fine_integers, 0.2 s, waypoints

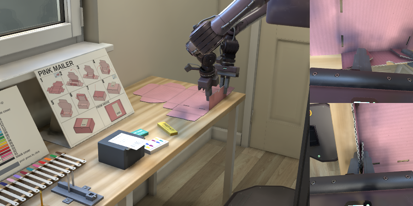R 352 -86 38, -1 24 -97, 100 0 -1, 8. L 362 51 45, 1 -28 -96, 4 -96 28, 0. Base. Camera -362 1713 713, 48 -80 -36, -85 -52 1
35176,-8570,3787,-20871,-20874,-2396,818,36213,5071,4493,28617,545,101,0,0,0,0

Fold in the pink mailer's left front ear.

35283,-8524,3768,-20897,-20846,-2398,0,35664,4856,4394,28592,532,56,0,2,8,4
